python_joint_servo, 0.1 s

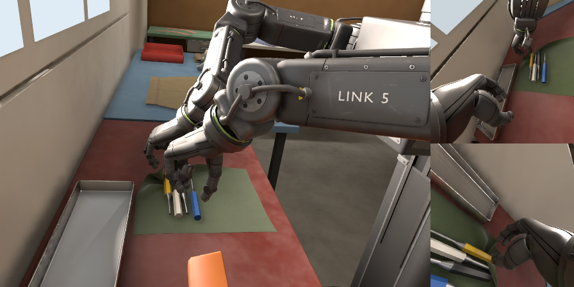R joints 99 12 -119 93 59 -76 98, 559 -44 60, -4 -20 -98, 98 -19 0, 25, tips 13 21 104, 20 59 105, 5 58 105, -9 33 55, -18 33 50. L joints 115 60 -121 112 93 -42 9, 515 203 156, -1 1 -100, -75 66 1, 27, tips 13 -19 104, 20 -59 105, 5 -59 105, -8 -34 55, -18 -33 50. Torso joints 673. Base. Camera 560 612 425, -15 -89 -42, -99 12 10
right.servo_j([1.728, 0.214, -2.079, 1.617, 1.038, -1.324, 1.706])
right.gripper.move(0.025)
right.move_thumb(0.013, 0.021, 0.104)
right.move_index(0.020, 0.059, 0.105)
right.move_middle(0.005, 0.058, 0.105)
right.move_ring(-0.009, 0.033, 0.055)
right.move_little(-0.018, 0.033, 0.050)
left.servo_j([2.011, 1.051, -2.107, 1.950, 1.626, -0.727, 0.150])
left.gripper.move(0.027)
left.move_thumb(0.013, -0.019, 0.104)
left.move_index(0.020, -0.059, 0.105)
left.move_middle(0.005, -0.059, 0.105)
left.move_ring(-0.008, -0.034, 0.055)
left.move_little(-0.018, -0.033, 0.050)
torso.move(0.673)
base.move(0.000, 0.000, 0.000)

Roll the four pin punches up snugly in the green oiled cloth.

right.servo_j([1.762, 0.227, -2.115, 1.629, 1.074, -1.291, 1.808])
right.gripper.move(0.021)
right.move_thumb(0.013, 0.020, 0.104)
right.move_index(0.020, 0.058, 0.105)
right.move_middle(0.005, 0.057, 0.105)
right.move_ring(-0.008, 0.033, 0.055)
right.move_little(-0.018, 0.033, 0.051)
left.servo_j([1.856, 0.920, -2.037, 1.772, 1.838, -0.676, -0.238])
left.gripper.move(0.028)
left.move_thumb(0.012, -0.019, 0.104)
left.move_index(0.020, -0.059, 0.106)
left.move_middle(0.005, -0.060, 0.105)
left.move_ring(-0.008, -0.034, 0.056)
left.move_little(-0.018, -0.033, 0.051)
torso.move(0.671)
